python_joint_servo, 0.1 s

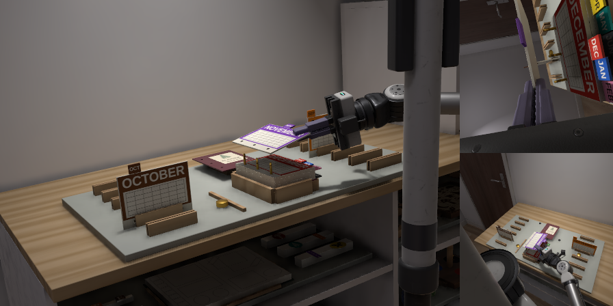R joints 83 63 -119 136 117 -31 18, 523 207 137, 4 98 -19, 7 -19 -98, 2. Torso joints 689. Base. Camera -604 544 418, 95 -16 -26, -18 -98 -8
arm.servo_j([1.450, 1.103, -2.073, 2.375, 2.044, -0.540, 0.312])
arm.gripper.move(0.002)
torso.move(0.689)
base.move(0.000, 0.000, 0.000)

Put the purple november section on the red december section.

arm.servo_j([1.477, 1.086, -2.103, 2.359, 2.049, -0.562, 0.272])
arm.gripper.move(0.000)
